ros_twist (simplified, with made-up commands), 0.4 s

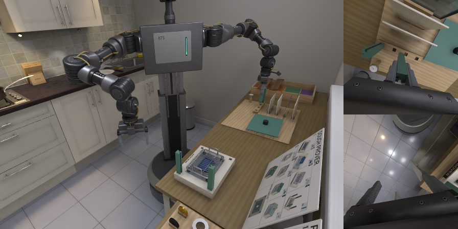R 490 -258 885, 0 0 -100, 0 100 0, 110. L 45 663 896, 0 1 -100, 80 -60 -1, 20. Base. Camera 1228 -142 1413, -88 9 -47, 13 99 -6

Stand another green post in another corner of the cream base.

right_twist: {linear: {x: 0.000, y: 0.000, z: 0.000}, angular: {x: 0.00, y: 0.00, z: 0.00}}
right_gripper: {position: 0.110}
left_twist: {linear: {x: 0.181, y: -0.157, z: 0.010}, angular: {x: -0.01, y: 0.00, z: 0.48}}
left_gripper: {position: 0.009}
cmd_vel: {linear: {x: 0.000, y: 0.000}, angular: {z: 0.000}}
